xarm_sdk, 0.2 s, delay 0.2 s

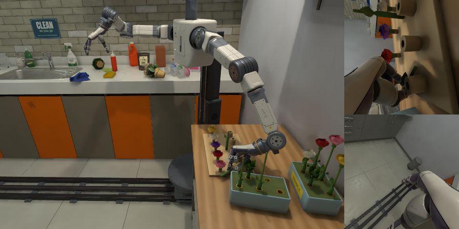R 617 -96 440, 0 0 -100, 100 0 0, 96, tips 15 -12 123, 21 106 124, 4 106 125, -13 107 122, -28 104 102. L 202 702 32, 66 17 -73, -25 97 0, 0, tips 15 -36 124, 16 -58 127, 7 -44 64, -10 -41 57, -21 -41 52. Camera 708 1281 670, -33 -83 -45, -92 38 -2
right.set_servo_cartesian([617.2, -95.7, 439.9, -180.0, 0.0, 90.0])
right.set_gripper_position(850)
right.move_thumb(14.9, -12.0, 123.1)
right.move_index(21.1, 105.6, 124.2)
right.move_middle(3.9, 106.3, 125.3)
right.move_ring(-12.5, 106.7, 121.6)
right.move_little(-28.1, 104.4, 102.2)
left.set_servo_cartesian([202.3, 702.4, 32.2, 179.8, 42.8, -165.7])
left.set_gripper_position(0)
left.move_thumb(15.1, -36.4, 124.4)
left.move_index(15.6, -57.8, 126.6)
left.move_middle(6.7, -44.1, 64.2)
left.move_ring(-9.9, -40.9, 57.0)
left.move_little(-21.5, -41.1, 51.6)

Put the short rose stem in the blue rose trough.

right.set_servo_cartesian([617.0, -96.2, 440.2, -180.0, 0.0, 89.9])
left.set_servo_cartesian([196.2, 702.8, 74.9, 173.6, 41.7, -174.6])
left.move_thumb(16.1, -43.4, 122.4)
left.move_index(17.7, -48.7, 123.6)
left.move_middle(6.7, -44.7, 64.1)
left.move_ring(-9.9, -42.3, 56.5)
left.move_little(-21.1, -41.0, 51.5)
